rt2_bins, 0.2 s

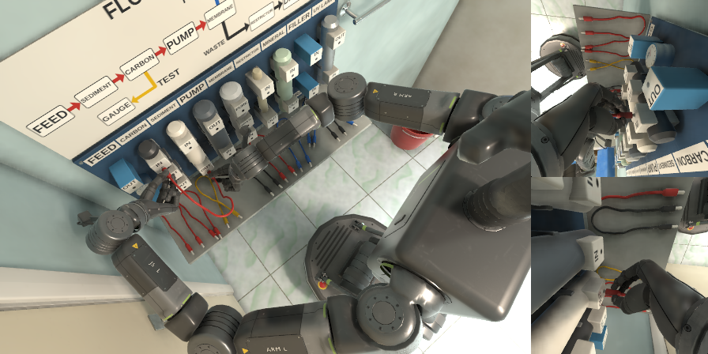R 563 169 143, 76 54 -36, -23 -30 -93, 5, tips 15 35 124, 25 56 126, 6 55 125, -11 43 56, -22 42 51. L 590 265 303, 44 -88 -16, 20 -7 98, 6, tips 13 -38 124, 24 -58 126, 7 -59 125, -10 -43 56, -22 -42 51. Base. Camera 151 279 972, 31 -23 -92, -79 -61 -11

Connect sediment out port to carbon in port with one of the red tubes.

0 129 127 129 128 128 128 255 128 128 128 128 128 128 128 128 128 128 128 128 128 128 128 129 128 128 128 128 128 255 128 128 128 128 128 128 128 128 128 128 128 128 128 128 128 128 128 128
